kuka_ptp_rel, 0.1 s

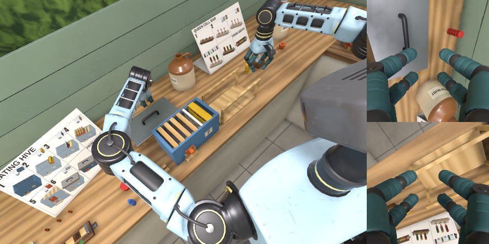R joints 117 35 -113 73 113 -90 -47, 561 -222 1127, 0 0 -100, 16 99 0, 27, tips 19 -22 131, 19 21 131, -19 21 131, -19 -22 132. L joints 104 40 -107 71 -101 67 55, 680 305 1075, 47 17 -87, 81 29 50, 27, tips 19 22 131, 19 -22 131, -19 -21 131, -19 21 131. Torso joints 750. Base. Camera 32 237 1673, 58 -8 -81, -35 -93 -15

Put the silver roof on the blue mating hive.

R: GRIP(26.3)
L: PTP_REL {A1 -2.20, A2 -0.44, A3 -0.54, A4 -0.74, A5 -1.14, A6 -2.19, A7 0.88}
L: GRIP(27.2)
